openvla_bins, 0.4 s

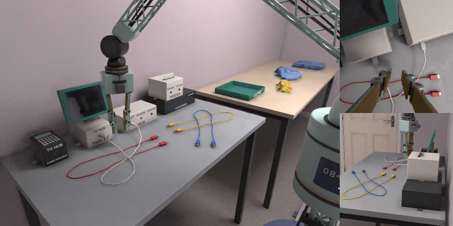R -215 58 1000, -3 92 39, 92 -13 37, 33. Camera 1358, 1 -92 -39

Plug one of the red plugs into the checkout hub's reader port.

169 125 142 127 215 165 48
